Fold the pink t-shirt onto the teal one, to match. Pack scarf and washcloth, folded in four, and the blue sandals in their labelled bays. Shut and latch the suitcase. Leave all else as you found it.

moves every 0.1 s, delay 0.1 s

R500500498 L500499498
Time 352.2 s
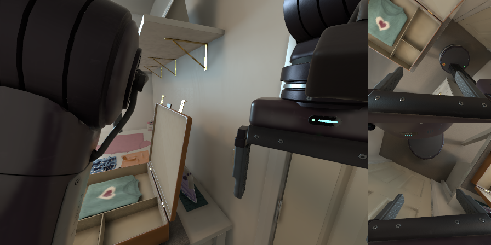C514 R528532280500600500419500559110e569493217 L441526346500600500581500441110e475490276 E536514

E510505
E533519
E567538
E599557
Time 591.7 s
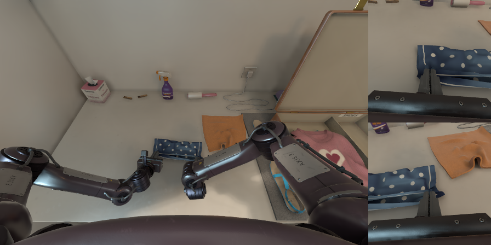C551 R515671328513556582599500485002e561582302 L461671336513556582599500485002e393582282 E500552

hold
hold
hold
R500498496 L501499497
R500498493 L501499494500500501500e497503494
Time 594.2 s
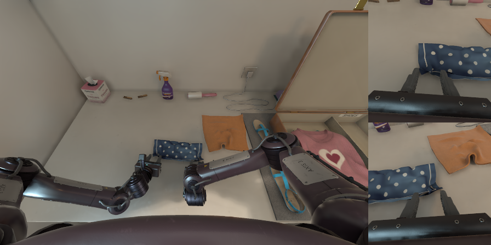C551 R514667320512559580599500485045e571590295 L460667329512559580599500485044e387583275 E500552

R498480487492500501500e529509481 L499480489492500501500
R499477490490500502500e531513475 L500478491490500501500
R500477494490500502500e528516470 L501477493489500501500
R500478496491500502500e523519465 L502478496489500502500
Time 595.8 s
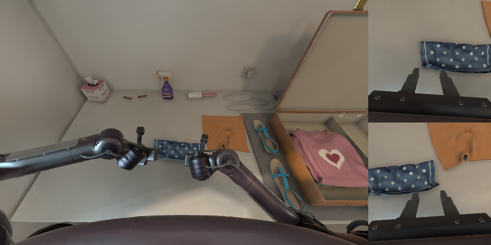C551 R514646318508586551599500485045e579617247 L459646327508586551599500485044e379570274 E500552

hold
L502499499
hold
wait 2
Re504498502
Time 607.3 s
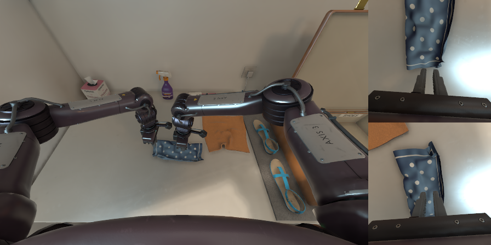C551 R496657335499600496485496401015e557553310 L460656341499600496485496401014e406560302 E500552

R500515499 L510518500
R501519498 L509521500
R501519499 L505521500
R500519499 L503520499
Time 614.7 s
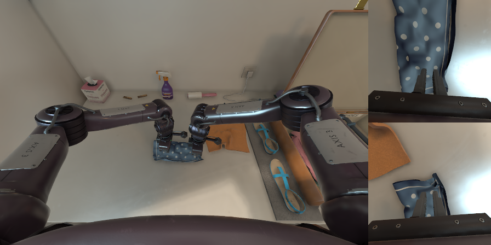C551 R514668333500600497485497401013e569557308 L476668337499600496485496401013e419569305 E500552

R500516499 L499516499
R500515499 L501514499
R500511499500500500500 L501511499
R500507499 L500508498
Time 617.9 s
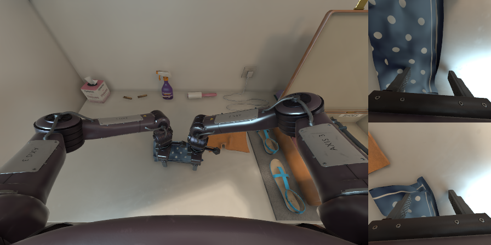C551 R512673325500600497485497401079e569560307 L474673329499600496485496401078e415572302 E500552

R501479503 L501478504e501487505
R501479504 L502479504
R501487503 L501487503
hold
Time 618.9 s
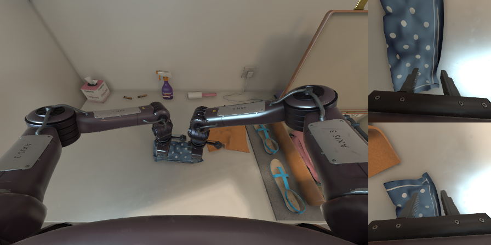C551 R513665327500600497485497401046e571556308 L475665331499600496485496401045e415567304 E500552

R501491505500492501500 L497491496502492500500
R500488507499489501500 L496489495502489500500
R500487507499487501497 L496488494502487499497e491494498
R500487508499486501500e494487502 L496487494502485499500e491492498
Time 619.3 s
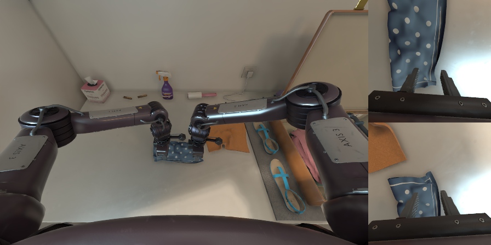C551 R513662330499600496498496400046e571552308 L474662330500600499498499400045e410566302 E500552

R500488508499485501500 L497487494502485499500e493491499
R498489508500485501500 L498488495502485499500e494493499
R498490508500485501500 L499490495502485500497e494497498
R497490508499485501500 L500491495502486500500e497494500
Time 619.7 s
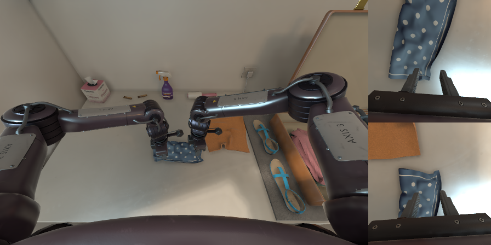C551 R512657333499600494521495402043e569547309 L472656328501600502521502402041e406563301 E500552

R497491508499486501500 L500492495502486499500e498490501
R497493507499486501500 L500493496502485499500e498494500
R496494507500486501497 L500494496502485499500e499500499
R496496507500485501500 L501496496502486499500e499502499
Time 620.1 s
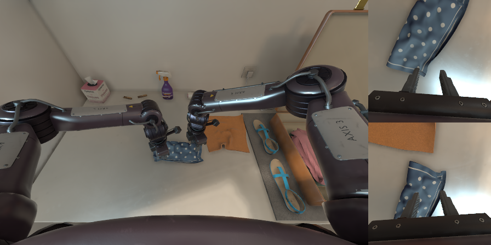C551 R511654337499600493542494410043e565544309 L472654327502600506543504410041e405560301 E500552

R495497507499485501497 L502497497502486499500
R495497508499486501500 L502498497502485499500
R494498507500486502500 L502499497502485499497
R494500507501485502500 L504499497502486498500
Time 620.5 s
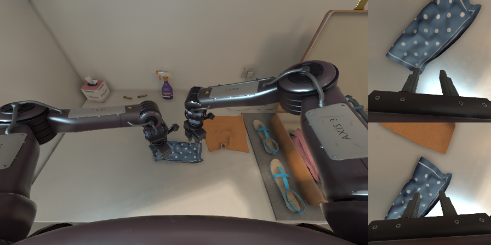C551 R509652341499600491561494421040e561543310 L473652326501600509562506422041e404561300 E500552

R493501506501485501500 L506500498503486497500
R491501505500486501500 L506501498503486497497
R489501505500486502500 L506501499502485498500
R488501505500485501500 L508502500502485498500
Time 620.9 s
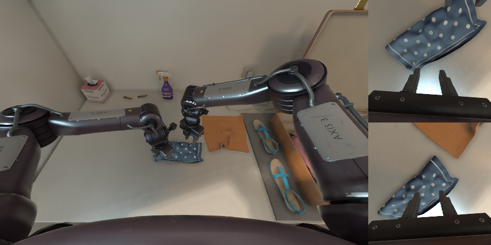C551 R505653344499600491578496437040e555543310 L475653325503599513578506437038e405564300 E500552

R488502504501485501500 L509503500502486497500
R487503503501486502500e485508500 L510503501503486497500
R486504503500486501500e483511499 L510503501503486497500
R485505503500485501500e479512498 L511505501502486497500e509507503
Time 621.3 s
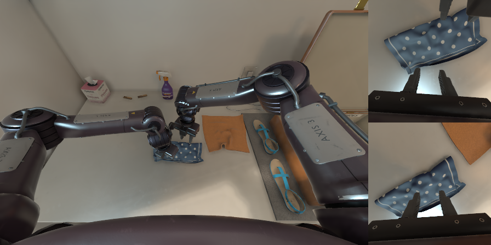C551 R498655347499600491591498459040e547545310 L479655326504598518591504459038e407567300 E500552

R484505503501485501500e481514498 L511506501502486498500e511506504
R485504503501487502500e482514497 L511505502502486498500e513505504
R487507501500489501500e481516496 L510507500502488498500
R490505501500491501500e484513496 L509504501502491498500
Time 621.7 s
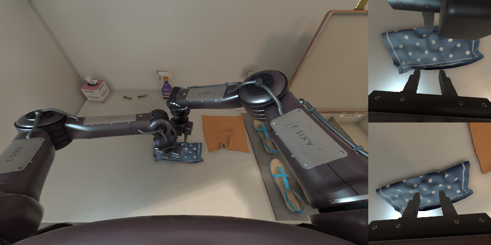C551 R492657348499600491597499476040e540550309 L483657327503598521597502477038e411569302 E500552

R492504500500493501500e487510496 L507503501501493499500
R496501500501496501500e493507499 L504502500501496499500
hold
R502499498500500500500
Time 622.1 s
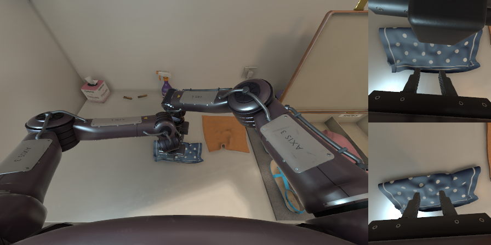C551 R489659349498600492599500485040e538553309 L485659327503597523599500485038e413571302 E500552

hold
hold
R500499499
hold
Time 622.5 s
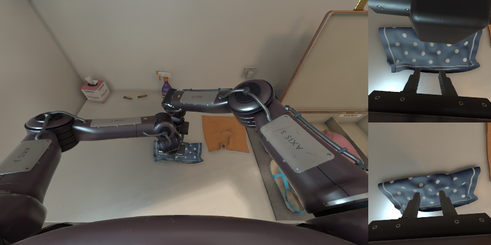C551 R489659349499600491599500485040e537553309 L485659327503597523599500485038e413571302 E500552

R501501499 L501500500
R502503499 L502503500
R502506499 L502506501499500500500
R501508499501500500500 L502508502
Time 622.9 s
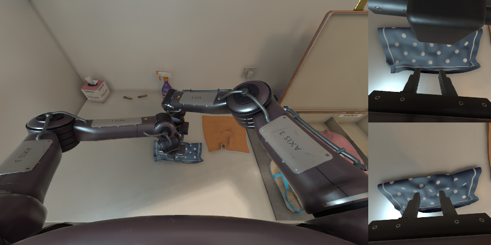C551 R489661349498600491599500485040e537554308 L486661328503597522599500485038e413572302 E500552

R501510499 L503508502
R501509499e495514497 L502508501
R501509499 L502509501
R502510499501500500500 L502509501499500500500
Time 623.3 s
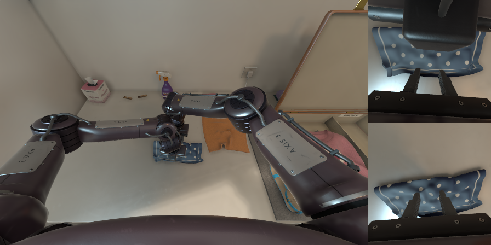C551 R489665350499600492599500485040e536559307 L487665329503598522599500485038e415573301 E500552

R501509499 L501508500
R501509499 L501508500
R501509499 L501509500
R501510498e492514495 L501509499
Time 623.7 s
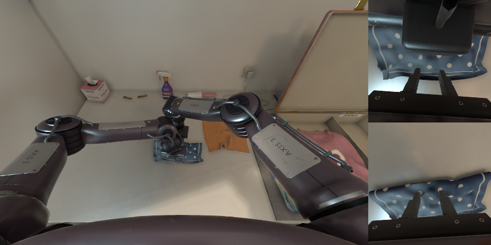C551 R489670350499600493599500485040e534562306 L487669330503598521599500485038e416575301 E500552

R501510498501500500500e493516495 L501509499
R502512498 L501510499
R502511499 L501510499
R501509499500500500497 L500508499
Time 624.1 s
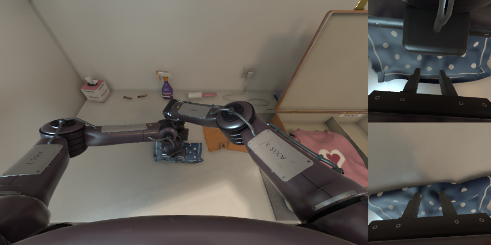C551 R489675350499600493599500485040e531567304 L487674330503598521599500485038e417577301 E500552

R501505498 L500505497
R501502498 L500502494
R502500498501501500509 L500500491
L499500490499500500500
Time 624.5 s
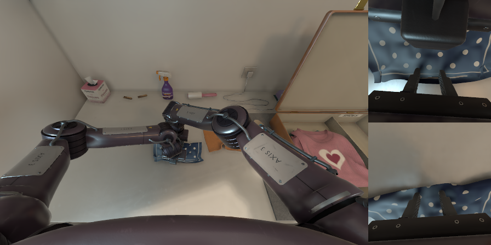C551 R489676350499600494599500485037e530569304 L487675328503598521599500485038e416578300 E500552

R502500498500500500500 L499501492
L500501496
L501501498
hold
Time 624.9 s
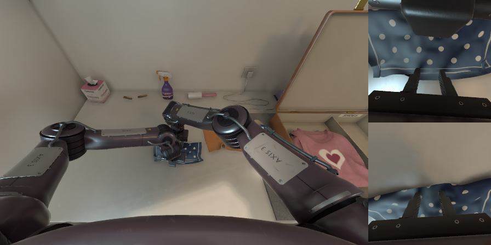C551 R489676350499600494599500485039e530569304 L486676326503598520599500485038e416579300 E500552

L501500499
hold
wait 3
R502501498 L500501499
hold
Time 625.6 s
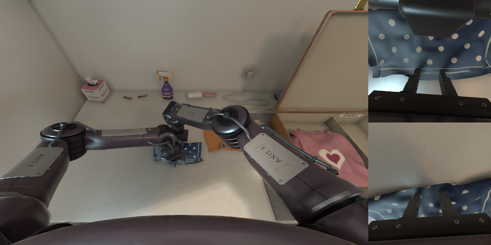C551 R489676350499600494599500485039e530569304 L486676326503598520599500485038e416579299 E500552

hold
L501501500
R502502497
hold
R502501498500500500495 L500501499500500501494
hold
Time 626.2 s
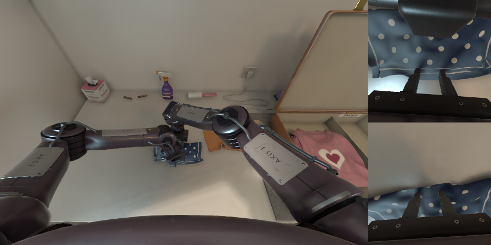C551 R489676350499600494599500485039e530569304 L486676326503598520599500485038e416579300 E500552

R502502497 L500502500
hold
L500502499
hold
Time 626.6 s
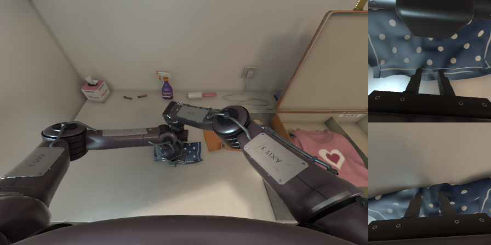C551 R489676351499600494599500485034e530569304 L486676326503598520599500485033e416579300 E500552

R501502498499500500496 L500501499500500500497
hold
R502502497500500500496 L500502499500500500496
hold
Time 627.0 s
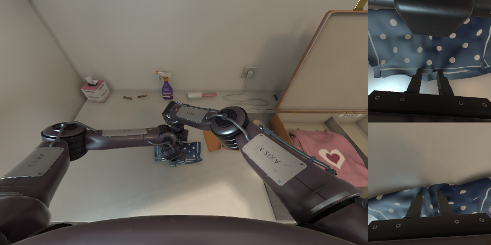C551 R489676351499600494599500485026e530569304 L487676326503598520599500485026e416579300 E500552

R502501497499500500495 L500502499500500501495
R502502497
R502502497500500500497 L499501499500500500497
hold
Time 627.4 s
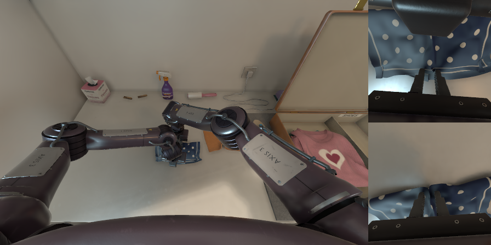C551 R489676351499600493599500485018e529569304 L487676326503598520599500485018e416579300 E500552

R501502497500500500495 L500502500500500500495
hold
R502502497499500500493 L500501499500500501494
R502502497499500500493 L500501499500500501494
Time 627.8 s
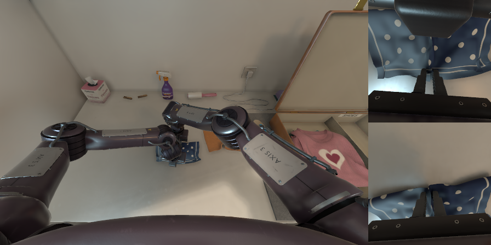C551 R489676351499600494599500485007e529569304 L486676326503598520599500485006e416579300 E500552

R502502497500500500495 L500501499500500500495
hold
L500502499
hold
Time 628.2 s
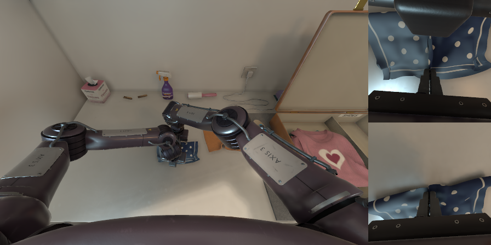C551 R489676351499600494599500485002e530569304 L487676326503598520599500484002e416579300 E500552

hold
R502501497
hold
R502502497 L500501499
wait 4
R502496497 L499496499
R503490496 L499490499501499500500
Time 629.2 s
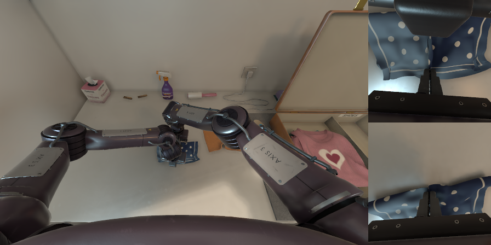C551 R489676350499600494599500485002e530568304 L486676326503598520599500484002e416579300 E500552

R504482497499500501500 L499483500
R503477496 L499478499
R503475497 L500476499500500501500
R503475497 L500476499
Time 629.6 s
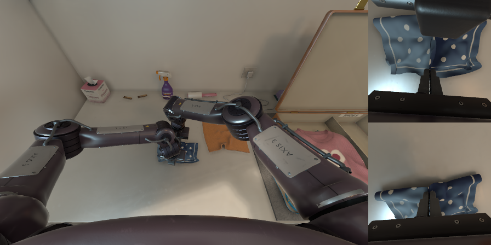C551 R489667349498600493599501485002e537562307 L486667326503598521599500485002e414576300 E500552

R502475498 L500476499500501500500
R501475498499501500500 L500475499e499486505
R501474499 L500474499500501500500
R501474498500501500500 L500474499500502501500e500483506
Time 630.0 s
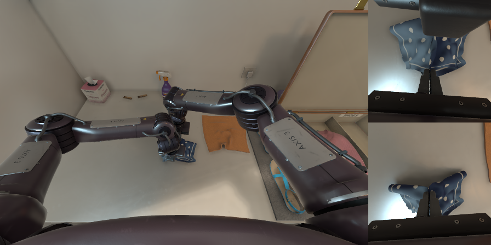C551 R490656349498600492599500484002e541555309 L485656326504598521599500484002e412571301 E500552

R502475498500502500500 L500475499e501478508
R502475499 L501476499500501500500e503474508
R502477499500501500500 L501477499500501500500e502473507
R502479498500501500500 L500478499e501476505
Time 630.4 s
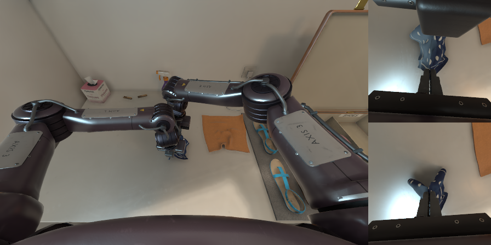C551 R490645349498600493598500482002e545548310 L485645326504598521598500482002e412560305 E500552

R501482498500501500500 L500481499500501500500e501476504
R501483499500503500500 L500484499500503500500e500475503
R502485498500506501500e503490500 L500486499499506501500e500479503
R504487498500510501500e507488500 L500487499499510502500e499485500
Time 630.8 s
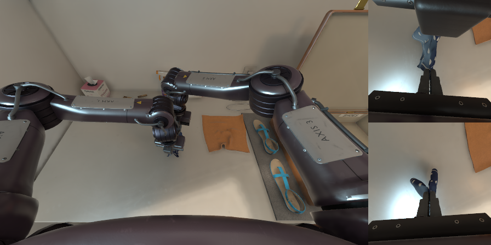C551 R491638349497600493597501475002e547544310 L485638326504598520597501475002e412550306 E500552

R506488497500512501500 L500488498500512502500e498490500
R507488496500512502500 L499488498500512502500e498491500
R508489495500511502500 L499488498500512502500e498487499
R509490494499511502500 L499489499500512501500e497483498
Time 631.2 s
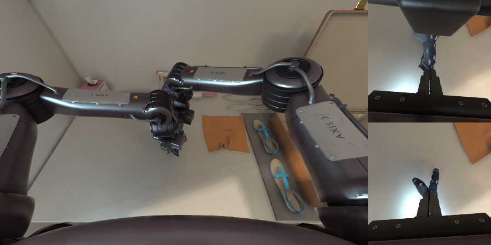C551 R493634348494600494592503460002e554541310 L484634325505598519592503460002e411545305 E500552

R509491493499512501500 L498491499500511501500e499483498
R509491493500512501500e516496498 L497491499500511502500e497491498
R510490493500512502500e516489498 L498490499500512502500e498495498
R510492492500512502500 L499493498500512502500e498496499
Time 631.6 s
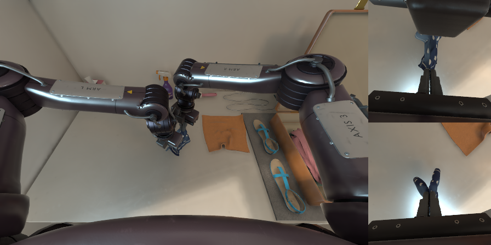C551 R497629346490599495583505444002e562538309 L483629325506598518583505444002e410539304 E500552

R509494492500511501500 L499494498500512502500e499495499
R508495492500511501500 L499494498500512501500
R507495491500512502500 L500495499501511501500
R505495491500512502500 L500496499501511502500
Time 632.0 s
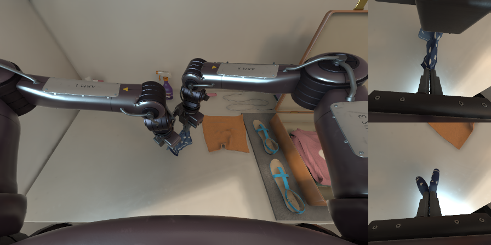C551 R500627342487599497571507430002e570538308 L483627325507598518572507431002e408537303 E500552

R505496491501511501500 L500496499501512502500
R505496492501512501500 L501496499501512501500
R505497491501512501500 L501496499501512501500
R505497491501511501500 L501496499501512501500
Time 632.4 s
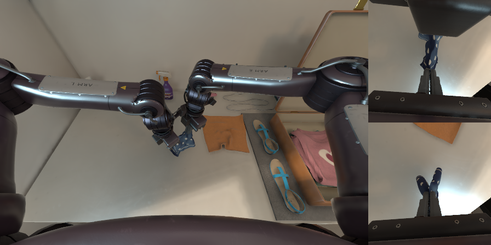C551 R502626339485599501557509419002e576539306 L483626325508598518558510419002e408536303 E500552

R506497491501511501500 L501497499501511501500
R506497491501512501500 L501497499502511501500
R506497491502512501500 L502497499502512501500
R506497491502512501500 L502497499501512501500
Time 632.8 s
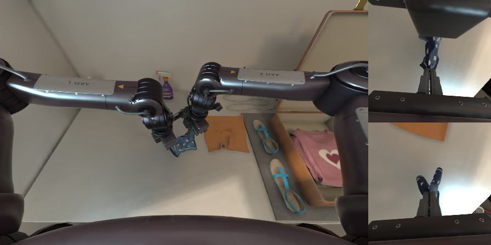C551 R505625335484599506540512409002e582540305 L483624325510598518540512409002e407535303 E500552

R505497490501512501500 L502498499501511501500e503495500
R505497490501512501500 L502498500502512501500
R506498490501511501500 L503497500502512501500
R506498490501511501500 L502498499501511501500
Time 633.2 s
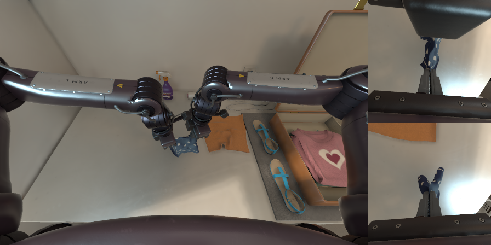C551 R507624332484598510525514404002e586541303 L484624326512598518525515404002e407533302 E500552

R506498490501512501500e505499497 L502498499501512502500
R506499490501512501500 L503498500501512502500
R506499490501510501500 L503499500501511501500
R505499491501509500500 L503499499501509500500
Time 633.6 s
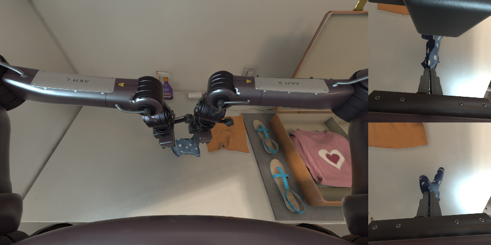C551 R510624328485598514508516402002e590542301 L485624326513598517508516402002e408532303 E500552

R504499493501508500500 L502499499501507500500
R503499494501506500500 L501499499501506501500
R502499496500503500500
hold
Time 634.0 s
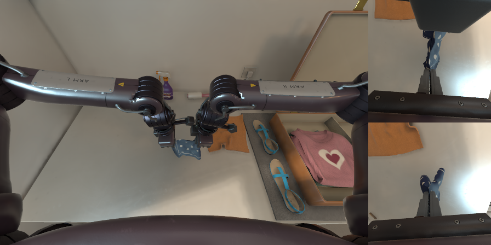C551 R511623326486598517499517401002e591542300 L486624326513598517499517402002e408532303 E500552

hold
hold
hold
hold
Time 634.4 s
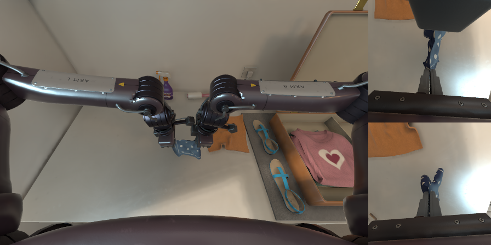C551 R511623326486598516499516401002e591542300 L486624326513598517500517402002e408532303 E500552

L499499499
hold
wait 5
R500495499 L500495498
R500487499e500488500 L500488498e500489500
